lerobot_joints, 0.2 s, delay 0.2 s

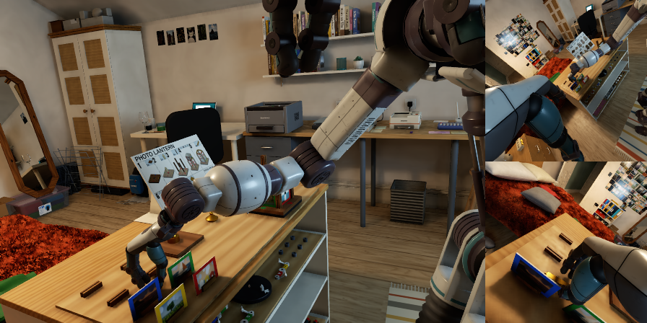R joints 44 23 -54 91 8 -78 63, 711 -49 42, 0 0 -100, 98 -20 0, 25, tips 21 35 153, 34 81 154, 9 80 155. L joints 90 127 -56 135 133 -72 -33, 247 454 572, 0 0 -100, -71 70 0, 119, tips 22 14 152, 30 -130 154, 6 -130 154. Torso joints 557. Base. Camera 294 758 568, 17 -95 -25, -98 -16 -8
{"right_j1.pos": 44.4, "right_j2.pos": 22.6, "right_j3.pos": -54.4, "right_j4.pos": 91.3, "right_j5.pos": 7.9, "right_j6.pos": -77.7, "right_j7.pos": 63.1, "right_grip.pos": 21, "right_thumb_x.pos": 21.4, "right_thumb_y.pos": 35.2, "right_thumb_z.pos": 153.1, "right_index_x.pos": 33.5, "right_index_y.pos": 80.9, "right_index_z.pos": 154.3, "right_middle_x.pos": 8.5, "right_middle_y.pos": 80.3, "right_middle_z.pos": 154.5, "left_j1.pos": 89.7, "left_j2.pos": 127.0, "left_j3.pos": -55.7, "left_j4.pos": 135.1, "left_j5.pos": 132.6, "left_j6.pos": -72.2, "left_j7.pos": -32.6, "left_grip.pos": 100, "left_thumb_x.pos": 21.5, "left_thumb_y.pos": 13.7, "left_thumb_z.pos": 151.9, "left_index_x.pos": 29.9, "left_index_y.pos": -129.6, "left_index_z.pos": 153.6, "left_middle_x.pos": 5.8, "left_middle_y.pos": -130.2, "left_middle_z.pos": 154.5, "t1.pos": 557.0, "forward.pos": 0.0, "left.pos": 0.0, "turn_left.pos": 0.0}

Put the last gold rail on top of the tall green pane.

{"right_j1.pos": 44.1, "right_j2.pos": 22.4, "right_j3.pos": -54.5, "right_j4.pos": 90.5, "right_j5.pos": 7.5, "right_j6.pos": -76.9, "right_j7.pos": 63.2, "right_grip.pos": 21, "right_thumb_x.pos": 21.5, "right_thumb_y.pos": 35.1, "right_thumb_z.pos": 153.1, "right_index_x.pos": 34.3, "right_index_y.pos": 81.1, "right_index_z.pos": 154.4, "right_middle_x.pos": 8.5, "right_middle_y.pos": 79.5, "right_middle_z.pos": 153.9, "left_j1.pos": 89.7, "left_j2.pos": 127.0, "left_j3.pos": -55.7, "left_j4.pos": 135.1, "left_j5.pos": 132.6, "left_j6.pos": -72.2, "left_j7.pos": -32.6, "left_grip.pos": 100, "left_thumb_x.pos": 21.5, "left_thumb_y.pos": 13.7, "left_thumb_z.pos": 151.9, "left_index_x.pos": 29.9, "left_index_y.pos": -129.6, "left_index_z.pos": 153.6, "left_middle_x.pos": 5.8, "left_middle_y.pos": -130.1, "left_middle_z.pos": 154.5, "t1.pos": 557.0, "forward.pos": 0.0, "left.pos": 0.0, "turn_left.pos": 0.0}
